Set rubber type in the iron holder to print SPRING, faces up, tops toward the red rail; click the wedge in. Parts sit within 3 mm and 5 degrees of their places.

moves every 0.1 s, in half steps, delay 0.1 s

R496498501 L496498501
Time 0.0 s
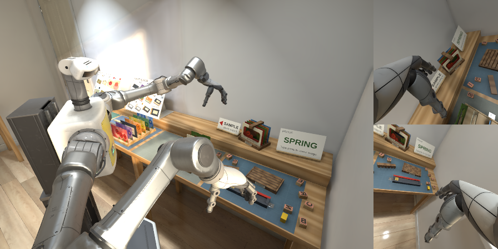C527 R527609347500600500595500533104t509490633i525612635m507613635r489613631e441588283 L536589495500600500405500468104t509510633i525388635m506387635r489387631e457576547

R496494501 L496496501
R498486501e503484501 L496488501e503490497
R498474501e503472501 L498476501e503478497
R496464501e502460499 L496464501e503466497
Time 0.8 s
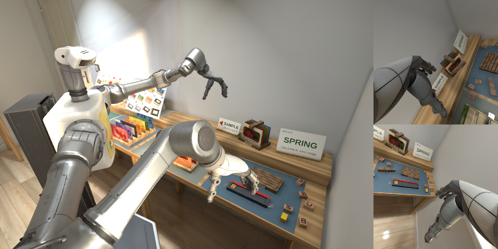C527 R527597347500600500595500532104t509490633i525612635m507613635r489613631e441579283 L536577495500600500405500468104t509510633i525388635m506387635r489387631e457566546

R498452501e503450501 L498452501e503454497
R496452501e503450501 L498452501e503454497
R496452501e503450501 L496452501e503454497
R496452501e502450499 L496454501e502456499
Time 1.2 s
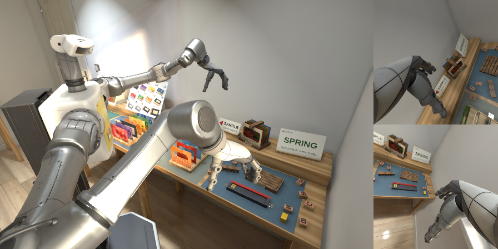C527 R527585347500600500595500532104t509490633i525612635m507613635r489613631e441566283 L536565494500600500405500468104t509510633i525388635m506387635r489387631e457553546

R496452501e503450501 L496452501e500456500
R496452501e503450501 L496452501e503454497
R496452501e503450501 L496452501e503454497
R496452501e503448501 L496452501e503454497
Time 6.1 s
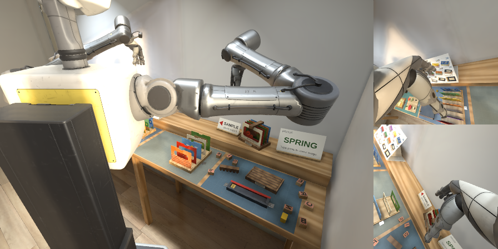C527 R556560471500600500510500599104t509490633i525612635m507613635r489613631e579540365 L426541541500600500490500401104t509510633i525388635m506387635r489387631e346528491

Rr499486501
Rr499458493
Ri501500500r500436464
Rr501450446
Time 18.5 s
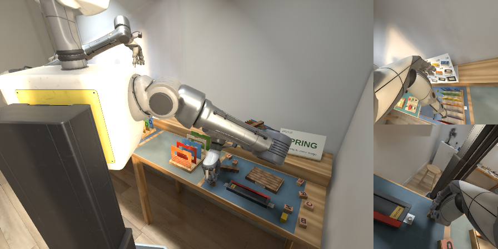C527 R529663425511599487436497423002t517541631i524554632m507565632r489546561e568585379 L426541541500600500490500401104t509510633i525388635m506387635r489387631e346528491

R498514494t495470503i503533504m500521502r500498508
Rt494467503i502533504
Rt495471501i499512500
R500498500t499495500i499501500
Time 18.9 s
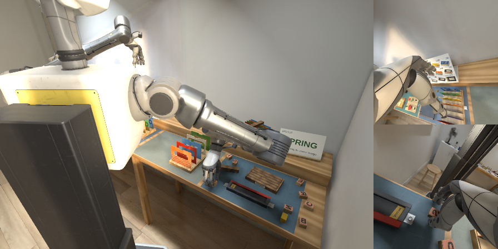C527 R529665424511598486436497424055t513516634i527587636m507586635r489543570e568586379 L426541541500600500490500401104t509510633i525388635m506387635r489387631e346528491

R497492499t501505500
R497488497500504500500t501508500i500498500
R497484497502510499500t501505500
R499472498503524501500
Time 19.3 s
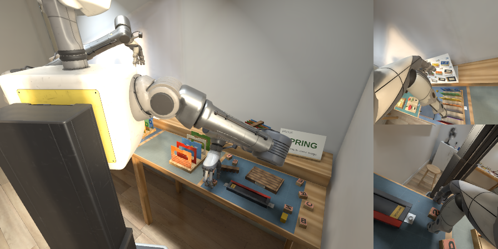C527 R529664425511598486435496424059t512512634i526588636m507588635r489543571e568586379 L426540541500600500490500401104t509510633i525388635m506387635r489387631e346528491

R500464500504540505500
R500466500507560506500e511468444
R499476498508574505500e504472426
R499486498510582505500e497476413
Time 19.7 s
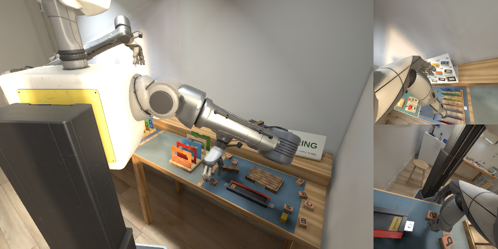C527 R529657425503599487413497452057t513514634i526587636m507588635r489543571e570578367 L427541541500600500490500401104t509510633i525388635m506387635r489387631e346528491

R499494498511586502500e489480406
R499498498511584502500
R497500499511580500500
R497500499510568498500
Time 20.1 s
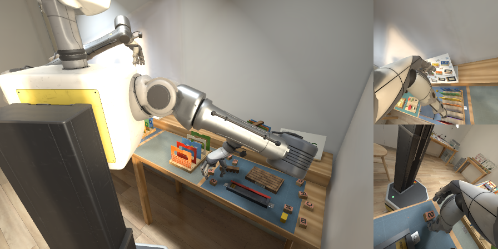C527 R529656425497600494400497503057t513514634i526587636m507588635r489543571e569575352 L426540541500600500490500401104t509510633i525388635m506387635r489387631e346528491

R497498497510554498500
R497498497506534500500
R497500499504518499500
hold
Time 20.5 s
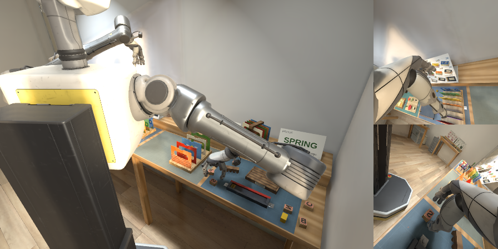C527 R529656425496600500410496543057t513514634i526587636m507588635r489543571e562575337 L426540541500600500490500401104t509510633i525388635m506387635r489387631e346528491

hold
hold
R499498496
hold
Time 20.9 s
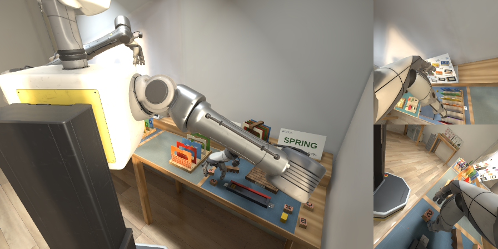C527 R529656426497600501410497544057t513514634i526587636m507588635r489543571e562575336 L427541541500600500490500401104t509510633i525388635m506387635r489387631e346528491

hold
hold
R497498499500502500500
R497496499500508500500
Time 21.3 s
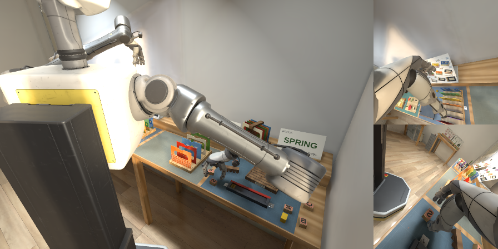C527 R529656426497600501410496544057t513514634i526587636m507588635r489543571e562575336 L426541541500600500490500401104t509510633i525388635m506387635r489387631e346528491

R496492501500516500500e485512484
R496492501500524500500e480516476
R496494501502530499500
R496496501502528499500
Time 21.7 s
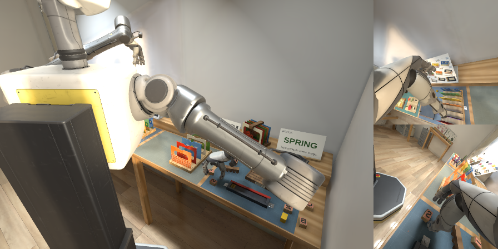C527 R529655426497600501417496556057t513514634i526587636m507588635r489543571e559577333 L426541541500600500490500401104t509510633i525388635m506387635r489387631e346528491

R496496501502520499500
R496498501499512498500
hold
hold
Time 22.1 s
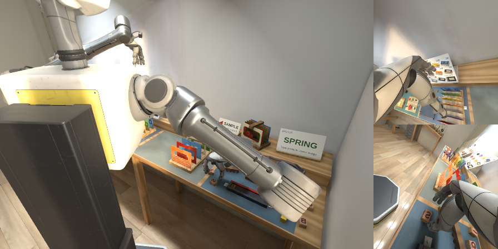C527 R528655427497600502425497567057t513514634i526587636m507588635r489543571e555580328 L426541541500600500490500401104t509510633i525388635m506387635r489387631e346528491

hold
hold
hold
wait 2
R499510498502500499500t500503500i500496500m500497500
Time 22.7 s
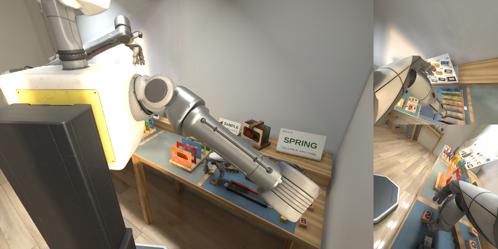C527 R528655427497600502425497566057t513514634i526587636m507588635r489543571e555580328 L426541541500600500490500401104t509510633i525388635m506387635r489387631e346528491

R499522498t501504500i500495500m500495500
R499530498t501504500i500495500m500495500
R497532499t501504500i500495500m500495500
R497532499t501504500i500494500m500495500
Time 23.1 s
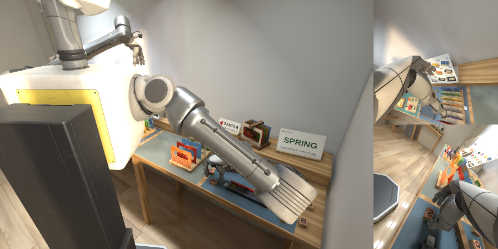C527 R528660427498600502425497566048t513518634i526582636m507583635r489543571e554582328 L426541541500600500490500401104t509510633i525388635m506387635r489387631e346528491

R497526497i500494500m500495500
R499518496t501504500i500494500m500495500
R499510498i500494500m500495500
Rt501504500i500494500m500495500
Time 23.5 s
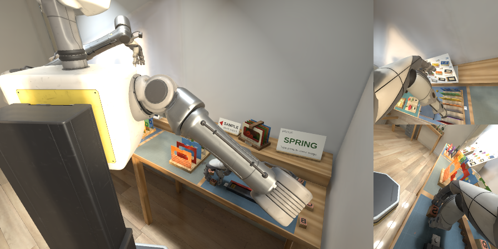C527 R528666426498600502425497566037t514523634i526575636m507576635r489543571e553585329 L426541541500600500490500401104t509510633i525388635m506387635r489387631e346528491

R497498499t501503500i500494500m500495500
Rt501504500i500494500m500495500
Rt500499500i500499499m500495500
Rt500501500i500497499m500499500
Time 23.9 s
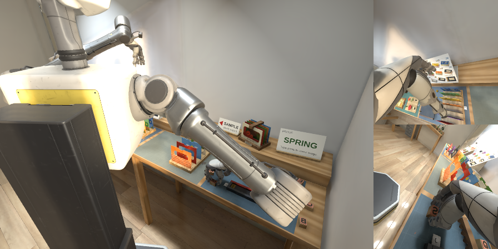C527 R528666427498600502425497566029t514524634i526569636m507570636r489543571e553585329 L426541541500600500490500401104t509510633i525388635m506387635r489387631e346528491

Rt501511498i499494498m500497498r500500499
Rt502522495i498490498m499493497r500500497
R499490498t503528492i498487496m499489495
R501478497500498500500t502526493i498486496r500500497
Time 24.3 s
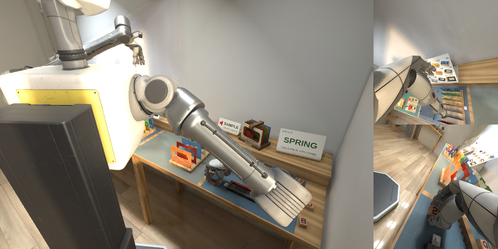C527 R528666427498600502425497566027t515526634i526568636m507570635r489543569e553585329 L426541541500600500490500401104t509510633i525388635m506387635r489387631e346528491

R508456493500490500500t502526492i498485495m500488495r500500497
R520438486499478498500t502526492r500500497e540438510
R545436472499458496500t502526492r500501497e557414525
R568446461496436495500t502526492r500501497e563408542
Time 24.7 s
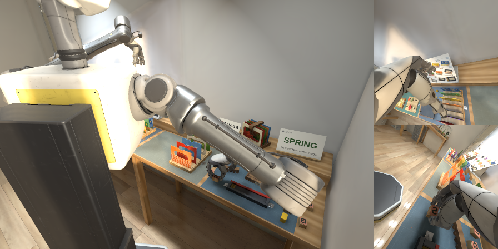C527 R534654423499600502415498553026t515526634i526568636m507569635r489544565e561572331 L426540541500600500490500401104t509510633i525388635m506387635r489387631e346528491

R584466451495420493500t502526492r500501497
R595484446497410493500t502526492r500501497
R598494443499408492500t502526492
R599496440499406492500t502526492r500501499
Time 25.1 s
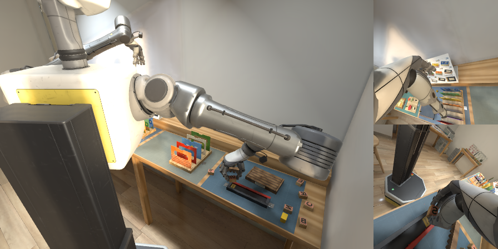C527 R553650413504600502400504494026t515526634i526568636m507569635r489545561e570559340 L427541541500600500490500401104t509510633i525388635m506387635r489387631e346528491

R599500440499406492500t502526492r500502499
R597504441501410491500t502526492
R583516449503422490500t502526492
R567528457502436493500t502526492
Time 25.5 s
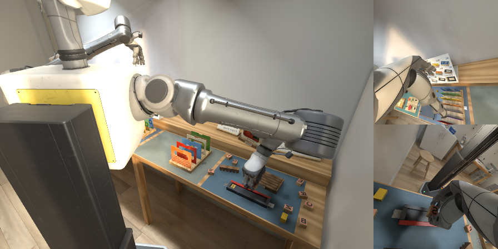C527 R571651403506600507420509441026t515526634i526568636m508569635r489547560e573553345 L426541541500600500490500401104t509510633i525388635m506387635r489387631e346528491

R542526471500458494500t502526492
R522516485500478496500t502526492
R508506493t502526492m499489496
R500500496499498498500t502526492
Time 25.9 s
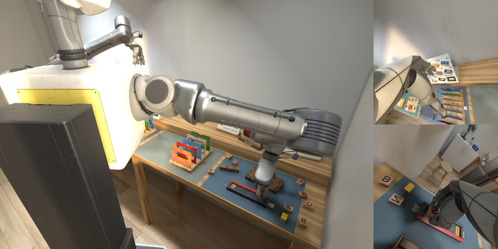C527 R580656398506599510439511422026t515526634i526568636m507569635r489547560e573553347 L427541541500600500490500401104t509510633i525388635m506387635r489387631e346528491

Rt502526492
Rt502526492
Rt502526492
Rt502526492
Rt502526492
Rt502526492
Rt502526492
Rt502526492
R497498499t502526492
R496504500501502497500t502526492
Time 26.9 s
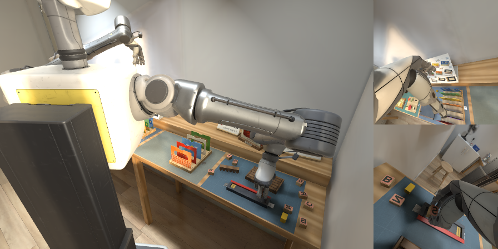C527 R580656398506599510439511422026t515526634i526568636m507569635r489547560e573553347 L426541541500600500490500401104t509510633i525388635m506387635r489387631e346528491

R495512498502504495500t502526492
R495516498t502526492
R497516499t502526492
R497514499t502526492
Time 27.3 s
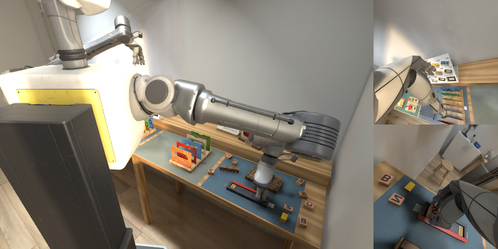C527 R579660398509599510438514423026t515526634i526568636m507569635r489547560e573556346 L426541541500600500490500401104t509510633i525388635m506387635r489387631e346528491

R497512497t502526492
R496506495t502526492
R495500493498500501500t502526492
R497498497493500505500t502526492
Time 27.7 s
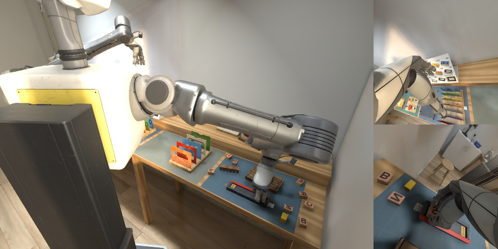C527 R579662397508599510438513423026t515526634i526568636m507569635r489547560e572558346 L426541541500600500490500401104t509510633i525388635m506387635r489387631e346528491

R501500502487500509500t502526492
R503502503483500513500t502526492
R505502502483500511500t502526492
R504500500490500506500t502526492
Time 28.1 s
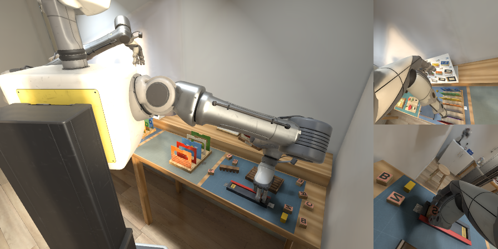C527 R579662398501600501437501422026t515526634i526568636m507569635r489547560e573561351 L426541541500600500490500401104t509510633i525388635m506387635r489387631e346528491

R504500499t502526492
R501504497t502526492
R499508498t502526492
Rt502526492
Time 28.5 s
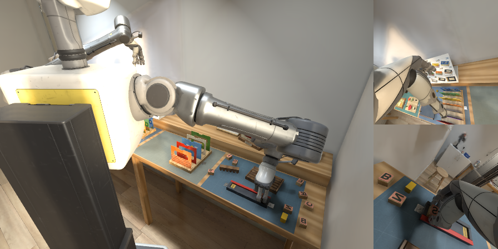C527 R580663397500600498437498422026t515527634i526568636m507570635r489547560e573563354 L426540541500600500490500401104t509510633i525388635m506387635r489387631e346528491

Rt502526492
Rt502525492
Rt502525492m499488495
Rt501519495i498488497m499491497
Rt500507499i499496499m500497499
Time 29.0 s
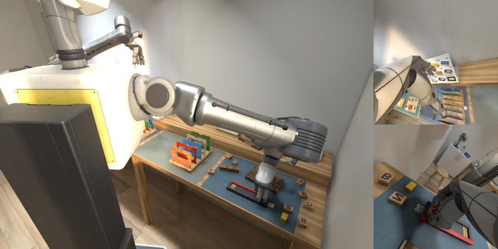C527 R580663397500600498437498422026t515527634i526568636m507570635r489547560e573563354 L426541541500600500490500401104t509510633i525388635m506387635r489387631e346528491

R499506498t500499500i500501500m500501500
R499504498
Rt500499500i500501500
Rt500498500m500501500
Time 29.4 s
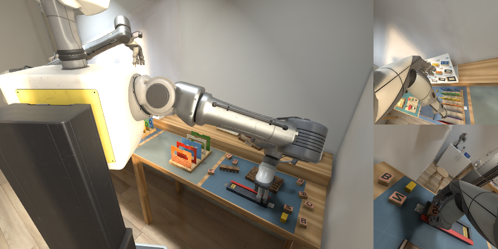C527 R580663398500600497437498422029t515526633i526570636m507572635r489547560e573563354 L426541541500600500490500401104t509510633i525388635m506387635r489387631e346528491

Rt499496500i500503500m500502500
R499502498t499492501i500509500m500508500r500498503
R497498499t498488500i500515499m500512499r500497507
R497492499t497483501i499518499m500514500r500497507
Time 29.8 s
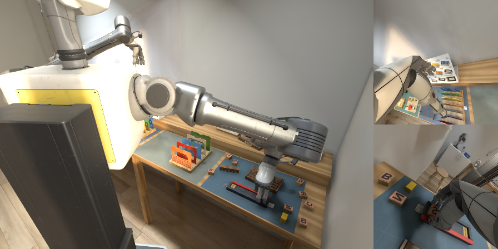C527 R580663398500600497437498422043t514520634i526579636m507580635r489545563e573563354 L426541541500600500490500401104t509510633i525388635m506387635r489387631e346528491

R496484500t498489500i499510499m500508500r500499506
R485468510500508500500t500498500i500502500r500500504
R469458525500518500500t501504500r500500503
R444466545500534500500
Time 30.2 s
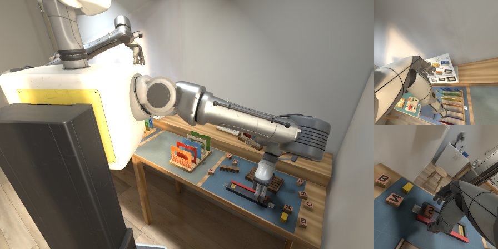C527 R577657400500600498433498426060t512512634i526588635m507587635r489544570e574559354 L426540541500600500490500401104t509510633i525388635m506387635r489387631e346528491

R423482566501548502500r500500501
R407492581501558504500t500501500
R401496587501562504500
R399498588501564502500
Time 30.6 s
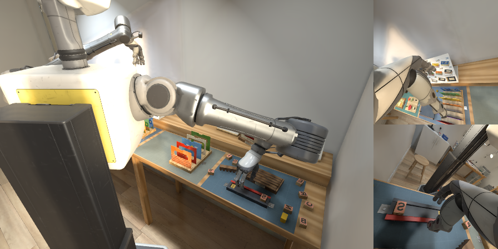C527 R562655414499600498412498453057t513514634i526587635m507587635r489544571e573564355 L426541541500600500490500401104t509510633i525388635m506387635r489387631e346528491

R397498589501566502500
R395498590503566503500
R398498586505562502500
R412496577505554502500
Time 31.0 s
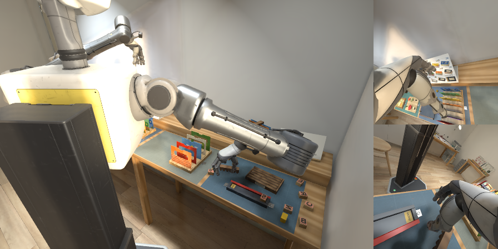C527 R538655436497600499400497503057t513514634i526587635m507588635r489544571e569577357 L426541541500600500490500401104t509510633i525388635m506387635r489387631e346528491

R429496561503544503500
R455498539503530503500
R475500518504516500500
R487500505
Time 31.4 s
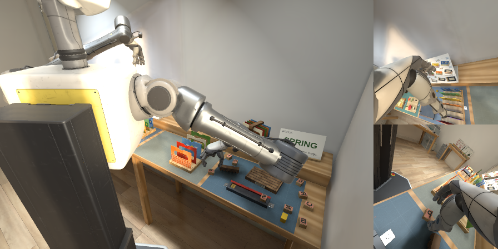C527 R528655445496600501404496526057t513514634i526587635m507588635r489544571e566583358 L426541541500600500490500401104t509510633i525388635m506387635r489387631e346528491

hold
R497498499
hold
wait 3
R499508498t501503500i500496500m499497500
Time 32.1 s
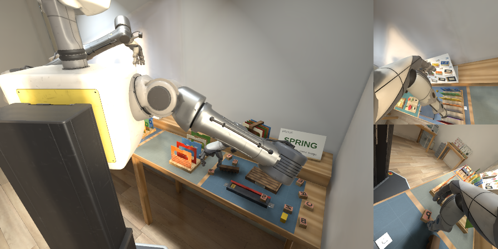C527 R527655445496600502404496527057t513514634i526587635m507588635r489544571e566583358 L426541541500600500490500401104t509510633i525388635m506387635r489387631e346528491

R499520498t501505500i500495500m499495500
R500530500498500501500i500495500m500495500
R500532500t501504500i500495500m500495500
R497530499t501504500i500495500m500495500
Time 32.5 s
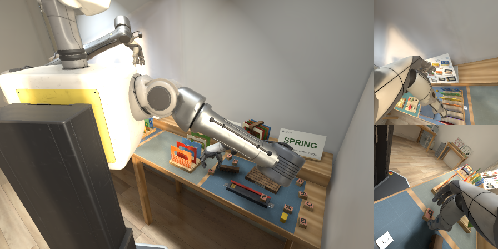C527 R528660445496600501404496527048t513519634i526582635m507582635r489544571e565587359 L426541541500600500490500401104t509510633i525388635m506387635r489387631e346528491

R497524499i500496500m500495500
R499516498t501503500i500496500m500495500
R497510499t501503500i500496500m500495500
Rt501504500i500496500m500495500
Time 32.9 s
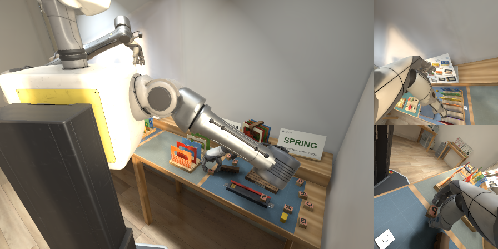C527 R528665445496600501404496527037t514523634i526576635m507576635r489544571e563589359 L426541541500600500490500401104t509510633i525388635m506387635r489387631e346528491

Ri500496500m500495500
Rt501504500i500496500m500495500
Ri500496500m500495500
Rt500499500i500496500m500501500
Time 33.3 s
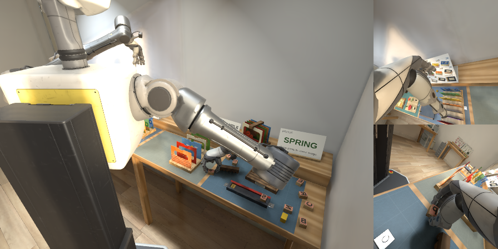C527 R528666446496600501404496527030t514525634i526572635m507571636r489544571e563589360 L426541541500600500490500401104t509510633i525388635m506387635r489387631e346528491

Rt500505499i499498500m500497499
Rt501516496i499495498m500493497r500500498
R499490498t502526493i498491497m500488495r500500497
R500478496499502498500t502526492i498489496m499488495r500500497
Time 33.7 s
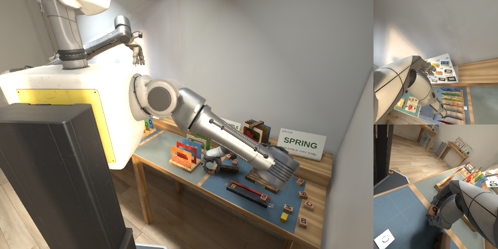C527 R528666445496600501404496527028t515526634i526570635m507570635r489544570e563589360 L426541541500600500490500401104t509510633i525388635m506387635r489387631e346528491

R505456492499510498500t502525493i498488497m499487495r500500497
R514436482499520498500t502525493r500500497
R534434466499542498500t502525493r500500497
R552446450499562496500t502525492r500501497
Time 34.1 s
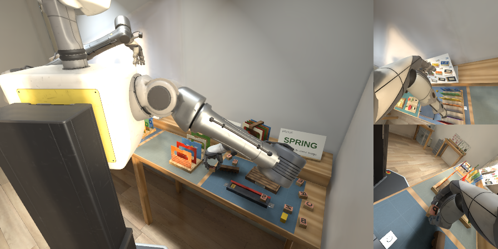C527 R530657444497600500406497534026t515527634i525570635m507570635r489544566e565583355 L427541541500600500490500401104t509510633i525388635m506387635r489387631e346528491

R564468437498578494500t502525492i499488496r500501497e464466379
R572486431495588493500t502525492r500501497e438494374
R576496430493592494500t502525492e418518382
R578500429494594496500t502525492r500501498e403536398
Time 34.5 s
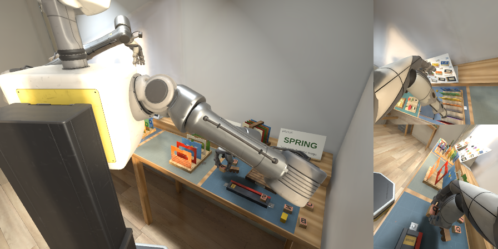C527 R545650430500600498443502582026t515528634i526570635m507570635r489545562e554577325 L426540541500600500490500401104t509510633i525388635m506387635r489387631e346528491

R578500429494594496500t502525493e392550415
R578500429492594497500t502525493r500501499e393562438
R578504429490592497500t502525492e398568462
R576510430490590497500t502525492
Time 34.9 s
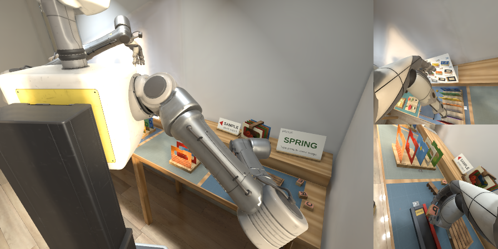C527 R559649417499600494500506600026t515527634i526570635m507570635r489546560e538584312 L426541541500600500490500401104t509510633i525388635m506387635r489387631e346528491

R566520438493580498500t501525492
R552530450496564500500t501525492
R533528468496540500500t501525492
R517520483495520498500t501525492
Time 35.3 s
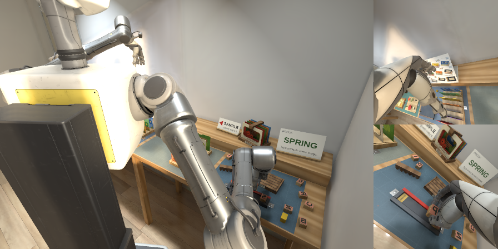C527 R574654404493599491557511582026t515527634i526570635m507570635r489546560e520598311 L426541541500600500490500401104t509510633i525388635m506387635r489387631e346528491

R505510492497508497500t501525492
Rt501525492
R497498499t501525492
Rt501525492
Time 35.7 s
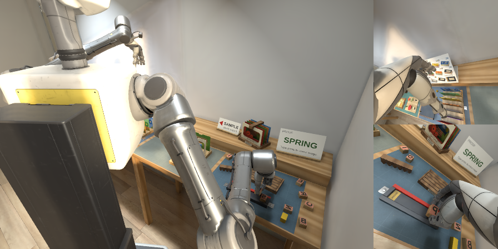C527 R576656402493599490561512578026t515527634i526570635m507570635r489546560e519600312 L427541541500600500490500401104t509510633i525388635m506387635r489387631e346528491

Rt501525492
Rt501525492
Rt501525492
Rt501525492
Rt501525492
Rt501525492
R497500499t501525492
R499506498503494503500t501525492
R499512496504488505500t501525492
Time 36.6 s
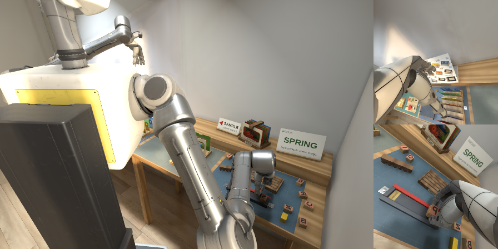C527 R576656403493599490561512578026t515527634i526570635m507570635r489546560e520599312 L426541541500600500490500401104t509510633i525388635m506387635r489387631e346528491

R499516496t501525492
R499516498t501525492
R499514498502500499500t501525492
R497510499t501525492
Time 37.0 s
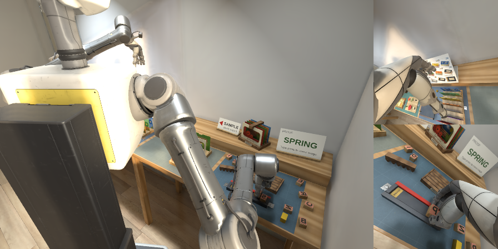C527 R576660402491599491557512581026t515527634i526570635m507570635r489546560e520599312 L427541541500600500490500401104t509510633i525388635m506387635r489387631e346528491

R499506503t501525492
R501502504t501525492
R500500500507500495500t501525492
R496500495513500491500t501525492
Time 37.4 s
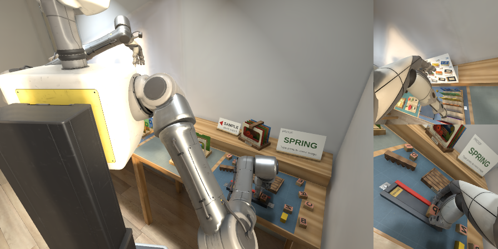C527 R576662403492599492557511582026t515527634i526569635m507569635r489546560e519600312 L426541541500600500490500401104t509510633i525388635m506387635r489387631e346528491

R495500493518500486500t501526492i498490497m499489496
R496502491517500487500t501526492
R499502492510500492500t501526492
R502502493t500526492i499489497m500488495
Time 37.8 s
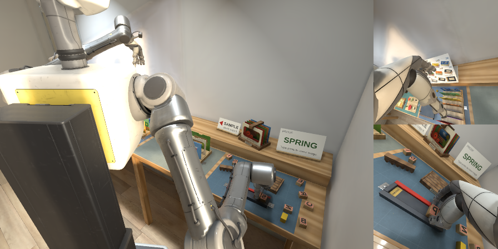C527 R576662402500600503557497582026t515527634i525570635m506569635r489546560e510602310 L426541541500600500490500401104t509510633i525388635m506387635r489387631e346528491

R500504496502500499500t500525492
R499504496t500525492
Rt500525492
Rt500525493
